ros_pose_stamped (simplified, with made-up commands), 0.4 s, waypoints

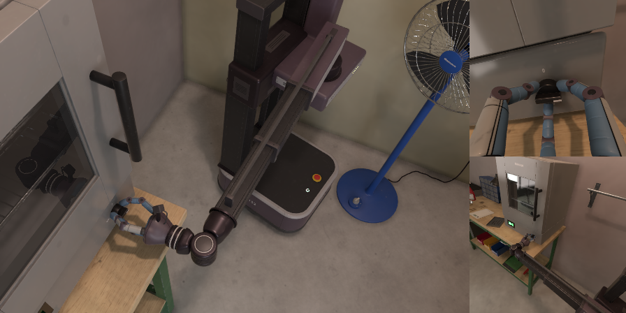R -55 -959 1096, -97 -23 -2, -16 73 -67, 33, tips 0 -23 146, 22 12 146, -21 13 146. Camera 425 -1223 2117, -28 49 -83, 80 59 7
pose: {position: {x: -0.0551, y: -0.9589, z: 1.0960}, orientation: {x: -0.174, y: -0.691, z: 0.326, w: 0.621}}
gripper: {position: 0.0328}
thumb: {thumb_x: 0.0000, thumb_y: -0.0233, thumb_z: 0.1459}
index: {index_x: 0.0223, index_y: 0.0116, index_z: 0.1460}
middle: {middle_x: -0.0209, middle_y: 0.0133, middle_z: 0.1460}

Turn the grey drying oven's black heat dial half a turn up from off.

pose: {position: {x: -0.0553, y: -0.9587, z: 1.0950}, orientation: {x: -0.459, y: -0.548, z: 0.559, w: 0.421}}
gripper: {position: 0.0179}
thumb: {thumb_x: 0.0000, thumb_y: 0.0048, thumb_z: 0.1308}
index: {index_x: -0.0121, index_y: -0.0065, index_z: 0.1232}
middle: {middle_x: 0.0111, middle_y: -0.0077, middle_z: 0.1230}
